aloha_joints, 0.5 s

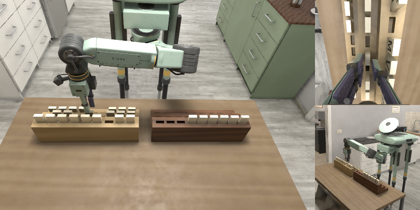R joints -30 114 72 107 61 99 6, 595 -216 132, 0 0 -100, 100 0 0, 18. Torso joints 572. Base. Camera 1135 -19 742, -67 8 -74, 4 100 7
[-0.516, 1.994, 1.258, 1.870, 1.071, 1.724, 0.108, 0.15, 0.572, 0.000, 0.000, 0.000]

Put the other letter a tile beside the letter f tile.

[-0.526, 1.970, 1.283, 1.902, 1.099, 1.693, 0.103, 0.15, 0.572, 0.000, 0.000, 0.000]
